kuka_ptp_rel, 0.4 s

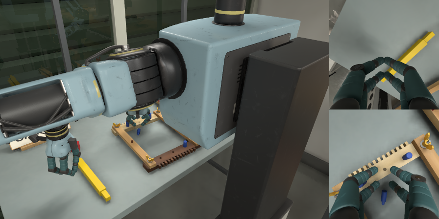R joints 62 13 -95 78 -138 81 19, 511 -60 40, 32 -23 -92, -58 -82 0, 24, tips 18 -20 131, 19 20 131, -19 18 131, -19 -19 131. L joints 72 85 -101 127 -109 68 -5, 335 325 107, 0 -1 -100, 64 -77 1, 0, tips 19 6 131, 19 -7 131, -19 -7 130, -19 6 131. Torso joints 800. Base. Camera -270 458 641, 65 -56 -50, -65 -76 1

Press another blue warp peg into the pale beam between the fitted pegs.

R: PTP_REL {A1 2.44, A2 1.99, A3 1.89, A4 4.36, A5 2.52, A6 3.31, A7 -0.66}
R: GRIP(22.8)
